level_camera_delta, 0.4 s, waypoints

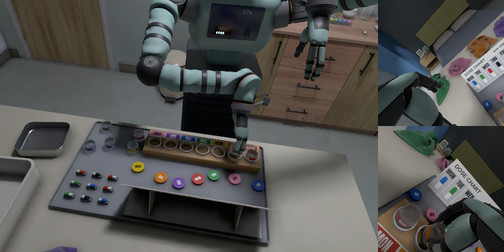R 204 639 565, 0 100 0, -15 0 -99, 27, tips 13 19 104, 18 58 105, 4 61 105. L 302 330 569, 0 100 0, 0 0 100, 81, tips 13 10 103, 18 -89 104, 3 -90 105. Base. Camera 721, 5 70 71, 100 -7 0

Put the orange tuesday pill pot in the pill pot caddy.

R501503501500500500485t501511497i499495499m500495498 L500500500500500500500 B500500500
